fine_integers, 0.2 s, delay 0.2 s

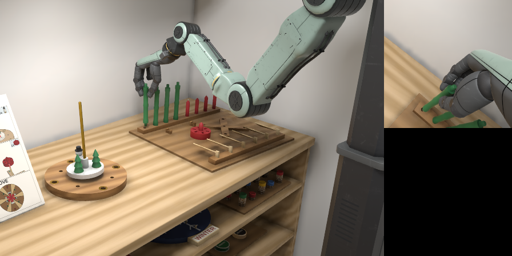R 765 -41 156, 6 0 -100, 98 20 6, 6, tips 20 43 148, 31 71 150, 8 64 149, -13 51 68. Base. Camera -594 1101 726, 66 -66 -36, -69 -72 7
76489,-4127,15599,19558,23993,668,630,2006,4258,14772,3093,7148,14980,774,6449,14862,-1339,5073,6797,0,0,0

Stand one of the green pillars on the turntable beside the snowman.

75764,-1672,16439,16819,26110,669,0,2104,5951,14177,2890,6055,14581,764,6024,14664,-1337,5114,6698,-10,0,3
